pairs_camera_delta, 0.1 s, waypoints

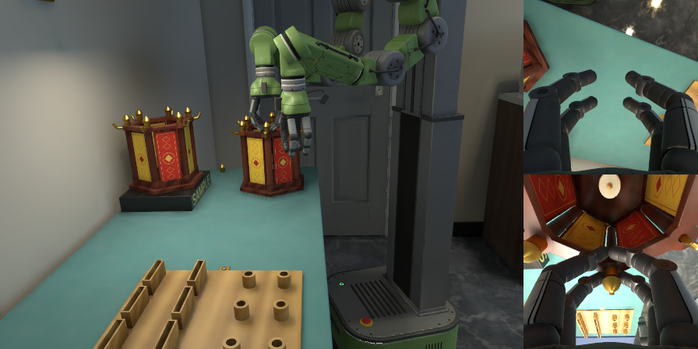R 17 -146 1228, 4 98 18, 99 -2 -13, 0, tips 18 -9 144, 18 6 143, -18 15 146, -18 -14 146. L 88 -67 1029, 6 95 32, 20 30 -93, 32, tips 18 24 146, 18 -24 146, -18 -25 147, -18 24 147. Base. Camera 455, -6 -95 -31

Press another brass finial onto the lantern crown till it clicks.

R: position x=+0 y=+0 z=+0 rotation rx=+0.3 ry=+0.2 rz=-0.2 grip=+29 thumb thumb_x=+0 thumb_y=-14 thumb_z=+3 index index_x=+0 index_y=+17 index_z=+4 middle middle_x=+0 middle_y=+8 middle_z=+1 ring ring_x=+0 ring_y=-10 ring_z=+1 | L: position x=+0 y=+0 z=+0 grip=+1 index index_x=+0 index_y=-1 index_z=+0 middle middle_x=+0 middle_y=+1 middle_z=+0 ring ring_x=+0 ring_y=+0 ring_z=+0 | base forward=+0 left=+0 turn_left=+0.0
